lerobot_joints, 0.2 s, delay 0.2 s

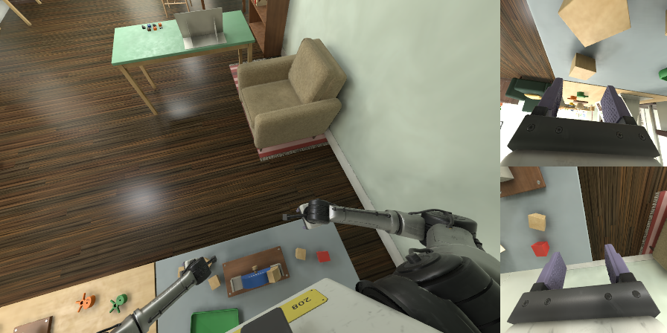R joints -10 56 -45 125 28 -75 -26, 206 -284 229, 0 0 -100, 99 -13 0, 64. L joints 11 39 -81 93 6 -88 -21, 207 299 91, 6 55 -83, -99 12 0, 64. Torso joints 643. Base. Camera 215 -23 1009, 38 -16 -91, -39 -92 0
{"right_j1.pos": -10.0, "right_j2.pos": 55.7, "right_j3.pos": -45.2, "right_j4.pos": 125.1, "right_j5.pos": 27.6, "right_j6.pos": -75.1, "right_j7.pos": -26.5, "right_grip.pos": 69, "left_j1.pos": 10.9, "left_j2.pos": 38.8, "left_j3.pos": -80.9, "left_j4.pos": 92.7, "left_j5.pos": 6.3, "left_j6.pos": -88.2, "left_j7.pos": -21.1, "left_grip.pos": 68, "t1.pos": 643.0, "forward.pos": 0.0, "left.pos": 0.0, "turn_left.pos": 0.0}

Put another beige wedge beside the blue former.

{"right_j1.pos": -10.0, "right_j2.pos": 55.7, "right_j3.pos": -45.2, "right_j4.pos": 125.1, "right_j5.pos": 27.6, "right_j6.pos": -75.2, "right_j7.pos": -26.4, "right_grip.pos": 69, "left_j1.pos": 11.6, "left_j2.pos": 40.3, "left_j3.pos": -85.8, "left_j4.pos": 92.5, "left_j5.pos": 0.3, "left_j6.pos": -82.0, "left_j7.pos": -27.1, "left_grip.pos": 68, "t1.pos": 643.0, "forward.pos": 0.0, "left.pos": 0.0, "turn_left.pos": 0.0}
